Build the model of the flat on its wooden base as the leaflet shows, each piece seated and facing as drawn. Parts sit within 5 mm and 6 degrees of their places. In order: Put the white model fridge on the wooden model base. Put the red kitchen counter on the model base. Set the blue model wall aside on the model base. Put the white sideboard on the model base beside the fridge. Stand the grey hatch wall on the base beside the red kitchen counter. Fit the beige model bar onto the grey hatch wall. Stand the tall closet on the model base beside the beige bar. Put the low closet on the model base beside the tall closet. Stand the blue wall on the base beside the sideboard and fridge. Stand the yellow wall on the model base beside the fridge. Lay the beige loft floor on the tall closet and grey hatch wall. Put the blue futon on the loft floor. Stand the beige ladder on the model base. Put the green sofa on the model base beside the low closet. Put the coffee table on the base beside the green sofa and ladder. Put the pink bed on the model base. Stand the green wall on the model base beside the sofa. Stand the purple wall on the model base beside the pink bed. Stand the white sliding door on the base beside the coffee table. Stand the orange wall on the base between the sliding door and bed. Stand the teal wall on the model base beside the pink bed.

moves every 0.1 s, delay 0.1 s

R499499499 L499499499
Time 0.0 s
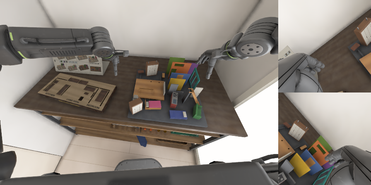C552 R571574343500600500494500600081t513490603i518589604m503590605r489590602l476588586e607500259 L470584358500600500506500400081t513510603i518411604m503410605r489410602l476412586e407528296

hold
Li501500500r500509501l500502501
Lm501500500r500536496l502520506
Li502500500m502500500r502553473l505545497
Lr502543457l506551473
Lr502519463l503531461
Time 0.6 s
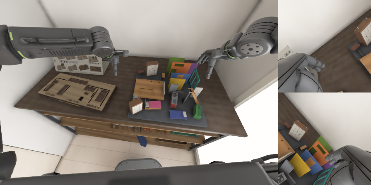C552 R571574343500600500494500600081t513490603i518589604m503590605r489590602l476588586e607500259 L470584358500600500506500400081t513510603i519411604m504410605r489448596l478435591e407528296

Ll502510471
Ll500500487
Li500501500r500500496l501500495
L503502497500504500500t500494501i500509501m500506500
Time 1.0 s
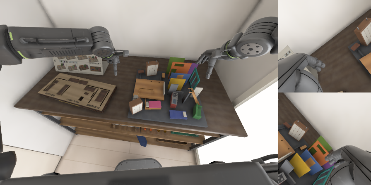C552 R571574343500600500494500600081t513490603i518589604m503590605r489590602l476588586e607500259 L470584358500600500506500400081t513511603i520411604m505410605r491467559l482468553e407528296

L507505495500510500500t500489501i500514501m500512500
L512508492500516500500t500488501i500514500m500512500
L516510490500521500500t500488500i500512500m500512500
L518512489500524499500t500488500i500505500m500512500
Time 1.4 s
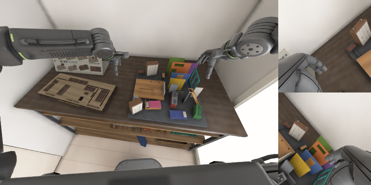C552 R571574343500600500494500600081t513490603i518589604m503590605r489590602l476588586e607500259 L472585357499600500498500400065t513501605i520425605m505421605r491467556l482467550e406529296

L520513488500526499500t500494500i500505500m500505500
L520513488500526499500t500495500m500505500e499509502
L520513488501527499500t500491499i500505499m500503499r500499498l500500499e500508502
L520513488501527499500t500498500i500501500m500502500r500500499l500499500
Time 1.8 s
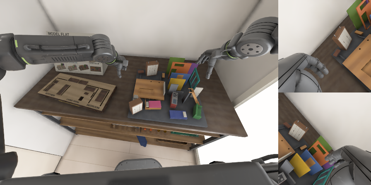C552 R571574343500600500494500600081t513490603i518589604m503590605r489590602l476588586e607500259 L479589354499600500469499405045t513490605i520433605m505431605r491467556l482467550e405532296

L520513488501527499500t500492499i500504500m500505499r500500499
L520513488500526500500t500503500i500498500m500500501l500500501
L520513488500526500500i500498500m500499500
L520513488500526500500
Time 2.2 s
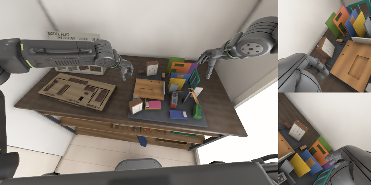C552 R571573343500600500494500600081t513490603i518589604m503590605r489590602l476588586e607500259 L485593351500600500446500416036t513484604i520435605m505435605r492466555l482467550e406534297

L520513488500526499500m500499500
L520513488500527499500
L520513488500527499500
L521513488500527499500
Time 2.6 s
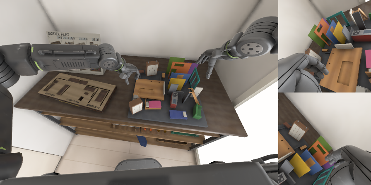C552 R571573343500600500494500600081t513490603i518589604m503590605r489590602l476588586e607500259 L491597348499600500424500434043t513488604i520433605m505433605r492466555l482467550e408538299

L520513488500526499500r500500501e513514509
L520513488500526499500
L520513489500526499500
L520513488500526500500
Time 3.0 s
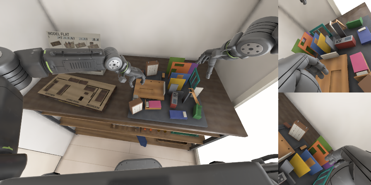C552 R571573343500600500494500600081t513490603i518589604m503590605r489590602l476588586e607500259 L498601344500600500409500458043t513489604i520433605m505433605r492467556l482467551e411542301

L520513488500526499500
L518511489500524499500
L516510491500521499500
L511507493501515500500
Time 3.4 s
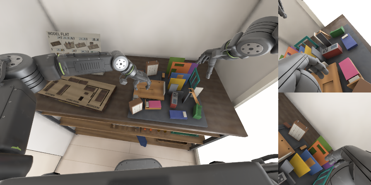C552 R571573343500600500494500600081t513490603i518589604m503590605r489590602l476588586e607500259 L504606341500600499401500485043t513489604i520433605m505433605r492467556l482467551e416549304

L506504495501509500500
hold
hold
hold
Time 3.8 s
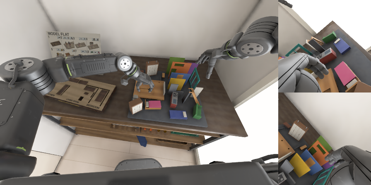C552 R571573343500600500494500600081t513490603i518589604m503590605r489590602l476588586e607500259 L507607339500600500400500498043t513489604i520433605m505433605r492467556l482467551e419552305

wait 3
L499499498
hold
L498499498
hold
hold
L499499499
hold
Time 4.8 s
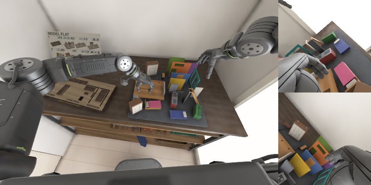C552 R571573343500600500494500600081t513490603i518589604m503590605r489590602l476588586e607500259 L507607339500600500400500498043t513489604i520433605m505433605r492467556l482467551e419552305

hold
B501505497
B502517488
B505532476
B507545466
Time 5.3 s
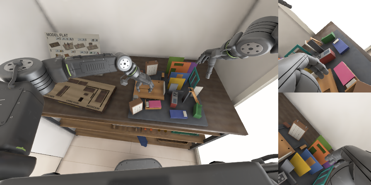C552 R570574343499600500494500600081t513490603i518589604m503590605r489590602l476588586e606500260 L506607339500600500400500498043t513489604i520433605m505433605r492467556l482467551e417552304

B509553460
R497499499 B510555459
B509551462
B507542469
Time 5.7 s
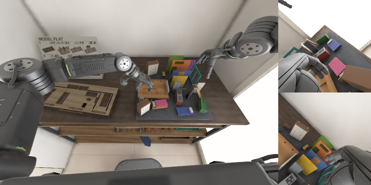C552 R571573343500600500494500600081t513490603i518589604m503590605r489590602l476588586e610500261 L507607339501600500400501498043t513489604i520433605m505433605r492467556l482467551e421552304

B504528479
B502512490
hold
hold
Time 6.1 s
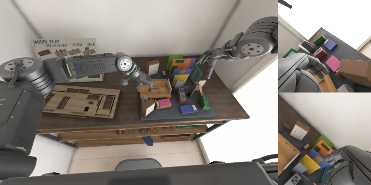C552 R571573343500600500494500600081t513490603i518589604m503590605r489590602l476588586e609500259 L507607339501600500400501498043t513489604i520433605m505433605r492467556l482467551e421552305

hold
hold
hold
hold
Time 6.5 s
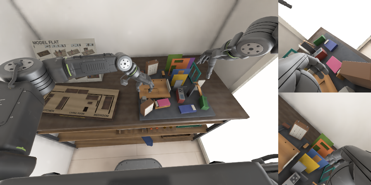C552 R571573343500600500494500600081t513490603i518589604m503590605r489590602l476588586e607500259 L506607339500600500400500498043t513489604i520433605m505433605r492467556l482467551e419552305

hold
hold
L502511500
L503522501
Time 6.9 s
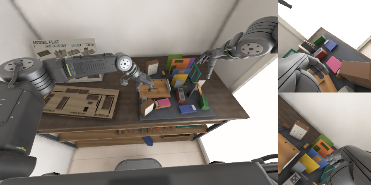C552 R571573343500600500494500600081t513490603i518589604m503590605r489590602l476588586e607500259 L507607339500600500400500498043t513489604i520433605m505433605r492467556l482467551e419552305

L502531501
L501531500
L500523499
hold
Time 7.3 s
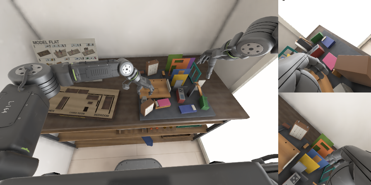C552 R571573343500600500494500600081t513490603i518589604m503590605r489590602l476588586e607500259 L508616340500600500400500498043t513489604i520433605m505433605r492467556l482467551e421557306

hold
hold
hold
hold
L499512500500499500500
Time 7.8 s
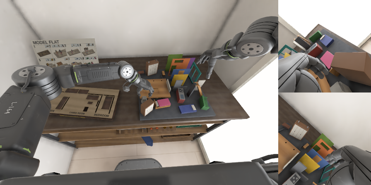C552 R571573343500600500494500600081t513490603i518589604m503590605r489590602l476588586e607500259 L508618340500600500400500498043t513489604i520433605m505433605r492467556l482467551e421559306

L499524501500498500500e506510501
L499533500e507516500
L499534500
L499525499
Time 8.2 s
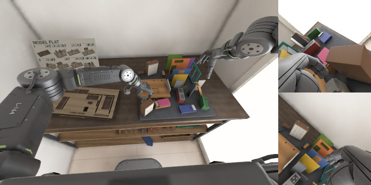C552 R571573343500600500494500600081t513490603i518589604m503590605r489590602l476588586e607500259 L508625340500600500400500497043t513489604i520433605m505433605r492467556l482467551e422561306

hold
hold
Lt500497500i500502500m500503500
Lt500495500i500505500m500505500
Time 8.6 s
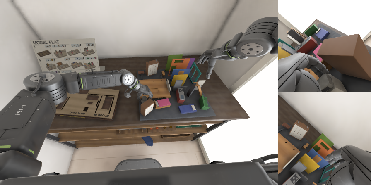C552 R571574343500600500494500600081t513490603i518589604m503590605r489590602l476588586e607500259 L508630340500600500400500497043t513489604i520433605m505433605r492467556l482467551e423565305

Lm500505500
Lt500496500i500505500m500505500
Lt500496500i500504500m500505500
Li500504500m500505500
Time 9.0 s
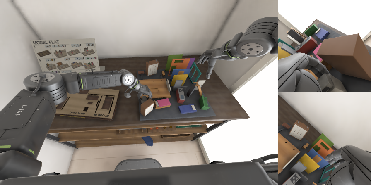C552 R571574343500600500494500600081t513490603i518589604m503590605r489590602l476588586e607500259 L508631340500600500400500497032t513483604i520439605m505439605r492467556l482467551e423565305

Lt500497500i500504500m500505500
Lt500501500i500504500m500500499
Lt500499500i500499500m500501499
Lt500491499i500502500m500504499r500500499l500500499
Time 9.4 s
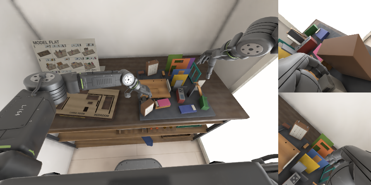C552 R571574343500600500494500600081t513490603i518589604m503590605r489590602l476588586e607500259 L508630340500600500400500497029t513484604i520442605m505442605r492467556l482467551e423565305

Lt501484497i499505499m500507498r500500497l501500498
Lt501481495i499508498m500509497
Li499508498r500500497l501500498
Lt501482495i499510497m499511496l501500498
Lr500500498
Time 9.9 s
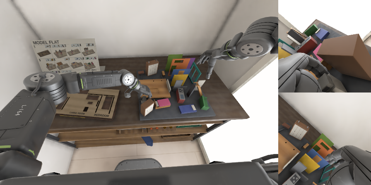C552 R571574343500600500494500600081t513490603i518589604m503590605r489590602l476588586e607500259 L508630340500600500400500497026t513481604i520442605m506442605r492467553l483467548e423565305

Lm499511497r500500498l500500498
hold
Li499508498m500510497r500500498l500500498
hold
L499498499
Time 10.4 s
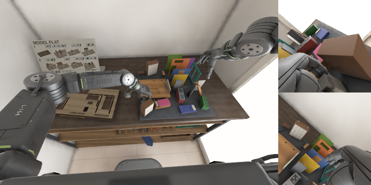C552 R571574343500600500494500600081t513490603i518589604m503590605r489590602l476588586e607500259 L508630340500600500400500497026t513481604i520443605m505443605r492467550l482467546e423565305

L499491499r500499498l500499498
L498481499500499500500
L492469500500495500500
L483461501500490500500
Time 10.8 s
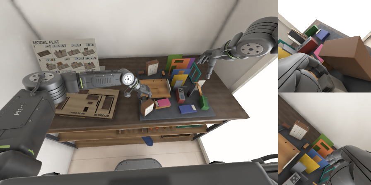C552 R571574343500600500494500600081t513490603i518589604m503590605r489590602l476588586e607500259 L507629340500600500400500497026t513481604i519442605m505443605r492466548l482466544e423564305

L471466501499484501500r500499499l500499500e471471492
L462475502499480501500e465473487
L456485502498477500500e464479484
L453492502498475500500e464481482
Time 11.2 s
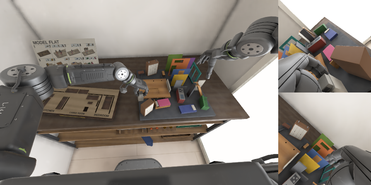C552 R571573343500600500494500600081t513490603i518589604m503590605r489590602l476588586e607500259 L501618341499600500402499483026t513481604i519442605m505443605r492465547l482465543e415556303

L453496502498475500500r499499500e466484481
L453498502498474500500e467487479
L453498502498474500500e470492479
L452498502498474500500
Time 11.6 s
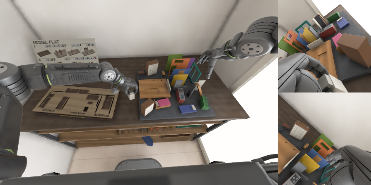C552 R571573343500600500494500600081t513490603i518589604m503590605r489590602l476588586e608500259 L486616342500600498410499457026t513481604i519442605m505443605r491465547l482465543e404550297

L452499503498475500500
L452500503498475501500
L453500503498474501500
L453500502498474501500
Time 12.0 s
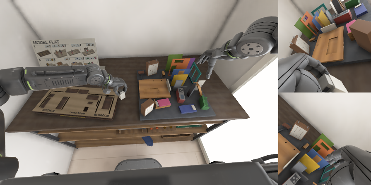C552 R571573343500600500494500600081t513490603i518589604m503590605r489590602l476588586e608500259 L472616343501600496425498434026t513481604i519442605m505443605r491464547l482465543e394549290

L453499502499474500500
L453500502499474500500
L452500503499474500500e482501477
L452500503498474500500e484499478
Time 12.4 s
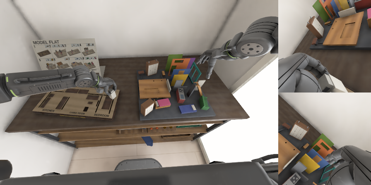C552 R571573343500600500494500600081t513490603i518589604m503590605r489590602l476588586e608500259 L457616344502600495446497416026t513481604i519442605m505443605r491464547l482465543e387550282

L453500503499475500500e484499478
L453500502499475499500e486499478
L453499502499474499500e486501479
L452499502499474499500
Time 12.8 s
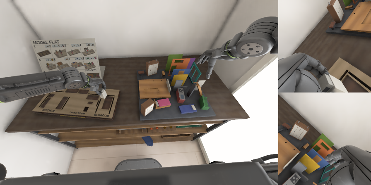C552 R571574343500600500494500600081t513490603i518589604m503590605r489590602l476588586e608500259 L443617345505600494471495405026t513481604i519442605m505443605r491464547l482465543e382550275

L452500502499474500500
L452500502499474500500
L453500502499474499500
L453500502499474499500
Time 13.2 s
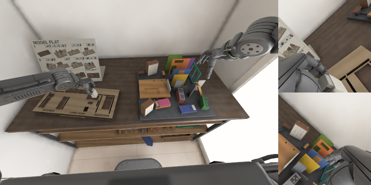C552 R571573343500600500494500600081t513490603i518589604m503590605r489590602l476588586e608500259 L428617346507600494498494400026t513481604i519442605m505443605r491464547l482465543e378550268

L453500502499474499500
L453499502499474499500
L452499502500474499500
L453500502500474499500e496498493
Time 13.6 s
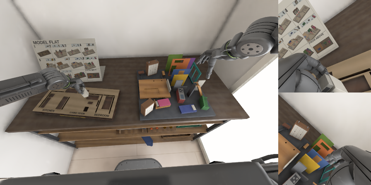C552 R571573343500600500494500600081t513490603i518589604m503590605r489590602l476588586e608500259 L414617347511599496526493404026t513481604i519442605m505443605r491464547l482465543e376551264

L453500502500474499500
L453499503500474499500t500482495m499511495l500500499
L453499502500474499500
L453499502500475499500
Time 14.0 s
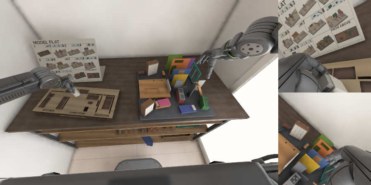C552 R571573343500600500494500600081t513490603i518589604m503590605r489590602l476588586e608500259 L399617348513599498551492414026t513481604i519443605m505443605r491464547l482465543e375551261

L453500502500475499500
L453500502500474499500
L453500502500474499500
L454499502500474499500
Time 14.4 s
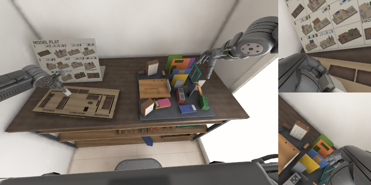C552 R571573343500600500494500600081t513490603i518589604m503590605r489590602l476588586e608500259 L385617349515599502572491431026t513481604i519443605m504443605r491464547l481465542e375551261

L454499502500474499500e503497509
L454499502501474500500
L454499502501474500500
L453500501501474500500
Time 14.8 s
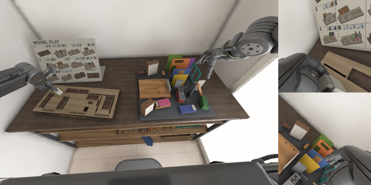C552 R571573343500600500494500600081t513490603i518589604m503590605r489590602l476588586e608500259 L370617350516599506588489454026t513481604i519443605m504443605r491464547l481465542e376551263

L455501501501475499500
L459504501501477499500
L469512501500482500500
L480521500500489500500
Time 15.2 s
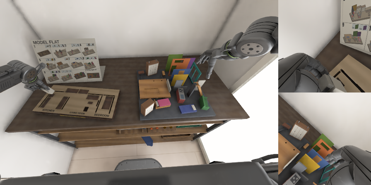C552 R571573343500600500494500600081t513490603i518589604m503590605r489590602l476588586e608500259 L356618351515598511597488479026t513481604i519443605m504443605r491464547l481465542e378552267

L491519500
hold
L499504499501499501500
L500501499
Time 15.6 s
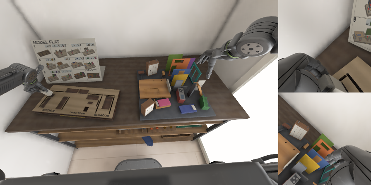C552 R571573343500600500494500600081t513490603i518589604m503590605r489590602l476588586e608500259 L351623352514598512599488488026t513481604i519443605m504443605r491464547l481465542e380555271

hold
hold
L501501500500501500500
L501503501501502500500
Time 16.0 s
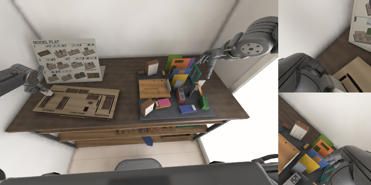C552 R571573343500600500494500600081t513490603i518589604m503590605r489590602l476588586e608500259 L350624352513598513599488489026t513481604i519443605m504443605r491464547l481465542e380555271

L501505501
L501506500501502500500
L501506500
L501506499
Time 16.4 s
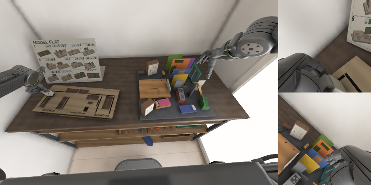C552 R571573343500600500494500600081t513490603i518589604m503590605r489590602l476588586e608500259 L351625352513598513598488487026t513481604i519443605m504443605r491464547l481465542e380556271

L500504498499500501500
L499502497497500502500
L500502499495499505500
L503502502493499508500
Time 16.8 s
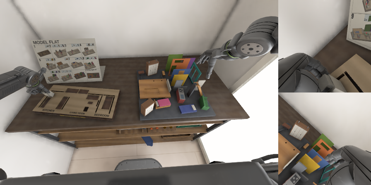C552 R571573343500600500494500600081t513490603i518589604m503590605r489590602l476588586e608500259 L350627352512599512598489487026t513481604i519443605m504443605r491464547l481465542e380556272

L506503504491499510500
L506504505491500510500
L505503503493500508500
hold
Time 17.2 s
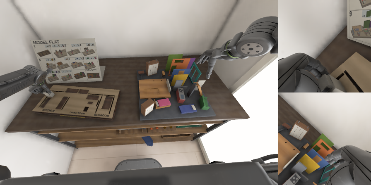C552 R571573343500600500494500600081t513490603i518589604m503590605r489590602l476588586e608500259 L351628353503600503599497488026t513482604i519443605m504444605r491464547l481465542e383557276

Lt499481495i500507499m501509497
hold
hold
hold
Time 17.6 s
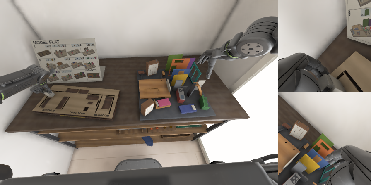C552 R571573343500600500494500600081t513490603i518589604m503590605r489590602l476588586e608500259 L352628353500600501599500488026t512481604i520443605m506443605r491464547l481465542e385558279

Lt500490498i500504499m499505498
Lt501500500i499500500m499500500
Lt500501500i500499500m500499500
Lt500502500i500498500m500499500
Lt500502500i500498500m501498500
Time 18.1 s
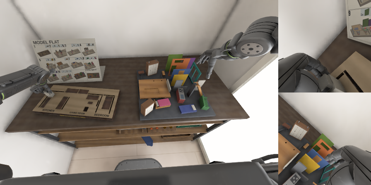C552 R571573343500600500494500600081t513490603i518589604m503590605r489590602l476588586e608500259 L352629353500600500599500488029t513483605i520442606m505442605r491464547l481465542e385558279

Lt500502500i500497500m500497500
Lt500505500i500493500m500493500r500500502l500501503
Lt500503500r500501503
Lr500501506l501501505
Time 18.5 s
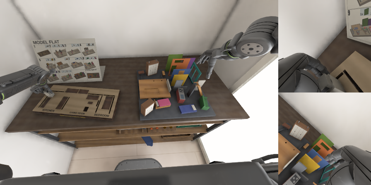C552 R571573343500600500494500600081t513490603i518589604m503590605r489590602l476588586e608500259 L352629353500600500599500488038t512487605i520436606m506436605r491464548l481466544e385558279

Li500499500l501501503
L500494499
L501487499r500500502l500500501e499493501
L502473500l500500501e497486498
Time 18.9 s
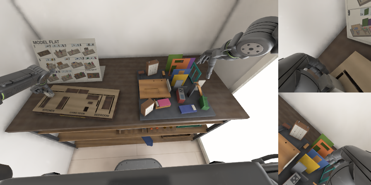C552 R571573343500600500494500600081t513490603i518589604m503590605r489590602l476588586e608500259 L352629353500600500599500488041t512488604i520434606m506434605r491465553l482467548e385558279

L503459500500501500500l500500501e494481493
L512454501500506500500t500502500i500498500m500498500r500500501l500500501e491478489
L526460502500513500500l501500501
L540471504500519500500r500501501
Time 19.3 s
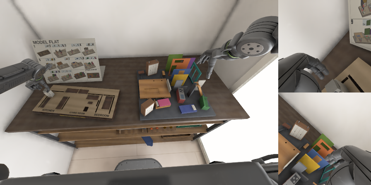C552 R571573343500600500494500600081t513490603i518589604m503590605r489590602l476588586e608500259 L353618353500600501599500486042t512488604i520433606m506434605r491465555l482467549e383552276

L548483504500523500500
L552491505500525499500l500500501
L553494506499526499500
L553496506499526499500
